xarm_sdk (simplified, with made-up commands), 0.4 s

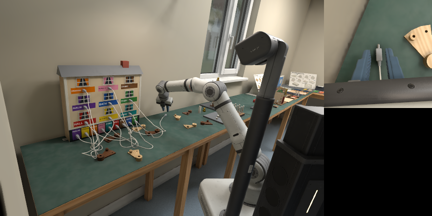R 651 356 814, 47 -23 -85, -45 -89 0, 24. Base. Camera -578 539 1246, 94 -12 -32, -9 -99 9
arm.set_servo_cartesian([651.0, 355.6, 814.2, -179.8, -31.3, -26.9])
arm.set_gripper_position(183)
base.move(0.0, 0.0, 0.0)

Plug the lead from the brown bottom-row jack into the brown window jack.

arm.set_servo_cartesian([650.3, 356.1, 789.6, -179.4, -39.7, -28.1])
